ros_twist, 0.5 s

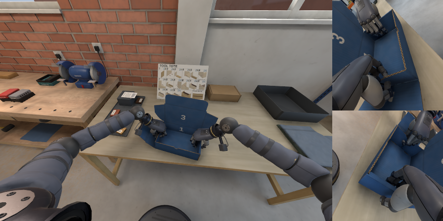R 484 -103 35, -1 -9 -100, 13 99 -9, 22, tips 15 29 124, 21 66 125, 4 65 125, -13 66 122, -28 68 109. L 504 132 31, 2 -1 -100, -19 98 -1, 0, tips 16 -36 106, 19 -51 108, 6 -45 63, -11 -43 56, -22 -41 51. Base. Head 11 43. Camera 130 17 616, 72 14 -68, 20 -98 0

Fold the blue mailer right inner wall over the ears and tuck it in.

right_twist: {linear: {x: 0.006, y: -0.009, z: 0.104}, angular: {x: 0.15, y: -0.01, z: 0.00}}
right_gripper: {position: 0.022}
right_thumb: {thumb_x: 0.000, thumb_y: -0.009, thumb_z: 0.001}
right_index: {index_x: 0.000, index_y: 0.002, index_z: 0.001}
right_middle: {middle_x: 0.000, middle_y: 0.003, middle_z: 0.001}
right_ring: {ring_x: 0.000, ring_y: 0.000, ring_z: 0.000}
right_little: {little_x: 0.000, little_y: 0.000, little_z: 0.000}
left_twist: {linear: {x: 0.000, y: 0.001, z: 0.000}, angular: {x: 0.00, y: 0.00, z: 0.00}}
left_gripper: {position: 0.000}
left_thumb: {thumb_x: 0.001, thumb_y: -0.013, thumb_z: -0.011}
left_index: {index_x: 0.004, index_y: 0.011, index_z: -0.010}
left_middle: {middle_x: 0.000, middle_y: 0.000, middle_z: 0.000}
left_ring: {ring_x: 0.000, ring_y: 0.000, ring_z: 0.000}
left_little: {little_x: 0.000, little_y: 0.000, little_z: 0.000}
cmd_vel: {linear: {x: 0.000, y: 0.000}, angular: {z: 0.000}}
head: {pan: 0.00, tilt: 0.00}
